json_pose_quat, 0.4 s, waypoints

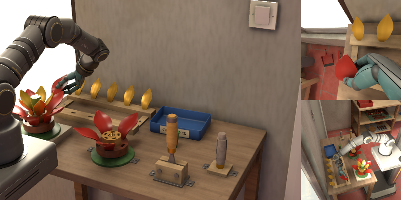R 541 164 897, -55 75 -37, 56 0 -83, 3, tips 13 33 104, 18 48 104, 4 48 102. Base. Camera -706 -826 1592, 81 40 -43, 44 -90 -1
{"arm": {"position": [0.541, 0.164, 0.897], "rotation": [0.559, -0.706, -0.431, 0.047], "gripper": 0.003, "thumb": [0.013, 0.033, 0.104], "index": [0.018, 0.048, 0.104], "middle": [0.004, 0.048, 0.102]}, "base": [0.000, 0.000, 0.000]}

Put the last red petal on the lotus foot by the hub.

{"arm": {"position": [0.516, 0.034, 0.974], "rotation": [0.550, -0.786, -0.271, -0.082], "gripper": 0.000, "thumb": [0.014, 0.040, 0.101], "index": [0.017, 0.044, 0.102], "middle": [0.004, 0.044, 0.101]}}
